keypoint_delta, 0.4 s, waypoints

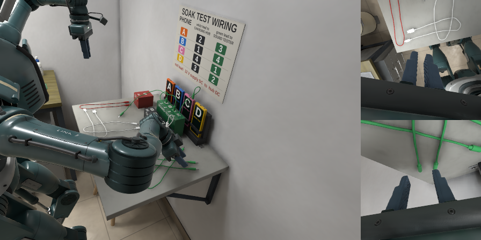R 88 553 566, 63 77 8, -13 1 99, 40. L -354 296 860, 7 100 1, 9 0 -100, 13. Base. Camera 606, 8 55 83, 99 -14 0

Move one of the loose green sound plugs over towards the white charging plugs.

R502512504501497492508496493 L499499500503500500503500500 B500500500
